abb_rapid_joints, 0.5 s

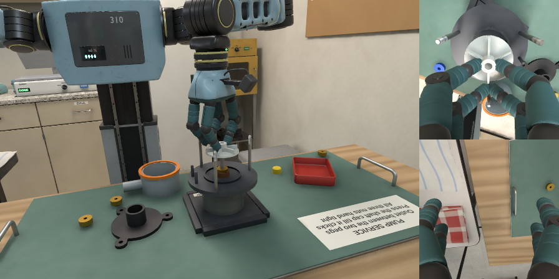R joints 111 54 -102 103 -77 92 138, 471 -234 243, 0 0 -100, 0 100 0, 112, tips 19 -66 131, 19 66 131, -19 66 131, -19 -66 131. L joints 97 53 -101 101 -87 84 -5, 485 231 150, 0 0 -100, 60 -80 0, 11, tips 18 13 131, 19 -15 132, -19 -5 130, -19 6 130. Torso joints 745. Base. Camera 966 146 322, -93 15 -33, 17 98 -4
T_ROB_R: MoveAbsJ [111.4,53.8,-102.1,102.8,-76.7,92.5,138.0], vmax, fine, tool0;
T_ROB_R: g_MoveTo 111.7;
T_ROB_R: Set_thumb [18.6,-65.9,131.2];
T_ROB_R: Set_index [18.6,65.7,131.2];
T_ROB_R: Set_middle [-18.6,65.7,131.2];
T_ROB_R: Set_ring [-18.6,-65.7,131.2];
T_ROB_L: MoveAbsJ [97.3,52.8,-101.0,101.4,-86.9,83.8,-5.1], vmax, fine, tool0;
T_ROB_L: g_MoveTo 11.2;
T_ROB_L: Set_thumb [18.3,12.7,131.3];
T_ROB_L: Set_index [18.6,-14.6,131.9];
T_ROB_L: Set_middle [-18.6,-5.1,130.1];
T_ROB_L: Set_ring [-18.6,5.6,129.9];
Set_torso [744.9];
Set_base [0.0,0.0,0.0];

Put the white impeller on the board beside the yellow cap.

T_ROB_R: MoveAbsJ [111.4,53.8,-102.0,102.9,-76.7,92.5,138.0], vmax, fine, tool0;
T_ROB_L: MoveAbsJ [100.4,54.3,-100.5,102.4,-84.8,86.3,-5.8], vmax, fine, tool0;
T_ROB_L: g_MoveTo 0.2;
T_ROB_L: Set_thumb [18.3,2.6,128.3];
T_ROB_L: Set_index [18.6,1.5,125.9];
T_ROB_L: Set_middle [-18.6,4.1,126.0];
T_ROB_L: Set_ring [-18.6,-3.6,125.8];
Set_base [-0.2,0.0,0.0];
